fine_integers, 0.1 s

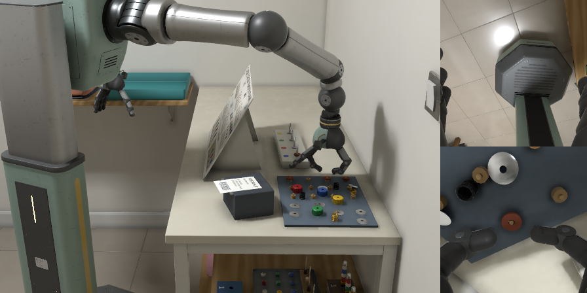R 312 -701 38, 0 0 -100, 4 100 0, 29, tips 0 -24 129, 23 103 129, 0 23 131, -23 100 131. L 454 171 75, 0 0 -100, 0 -100 0, 126, tips 0 76 145, 23 -74 147, 0 -74 147, -23 -74 147. Base. Camera -1171 -1075 721, 83 41 -37, 44 -90 -1
31156,-70078,3805,550,31395,-24,2930,0,-2444,12916,2303,10258,12912,0,2256,13125,-2303,10040,13118,45360,17073,7523,-31407,-11,29,12610,0,7575,14485,2303,-7409,14653,0,-7409,14653,-2303,-7409,14653,0,0,0

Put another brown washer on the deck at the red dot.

31181,-70060,2806,541,31395,-30,2927,0,-2514,12937,2303,10251,12920,0,2185,13117,-2303,10341,12820,45394,17059,7512,-31414,-7,39,12610,0,7575,14485,2303,-7409,14653,0,-7409,14653,-2303,-7409,14653,-14,-6,1
